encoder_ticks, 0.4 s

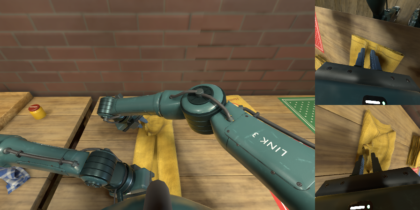R joints 83 -22 -116 48 -111 87 47, 526 68 862, 39 -43 -81, 37 -73 57, 22. L joints 67 42 -104 135 52 -50 99, 250 15 857, -1 -54 -84, 0 84 -54, 16. Torso joints 408. Base. Head 0 42. Camera 113 0 1343, 74 0 -67, 0 -100 0
2987,1802,731,2597,785,3038,2579,22,2806,2528,868,3582,2644,1475,3174,16,408,0,0,2048,2049,2526

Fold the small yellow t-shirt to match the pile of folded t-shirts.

3041,1861,789,2711,813,3050,2656,28,2902,2480,883,3591,2756,1371,3208,38,407,0,0,2048,2049,2528
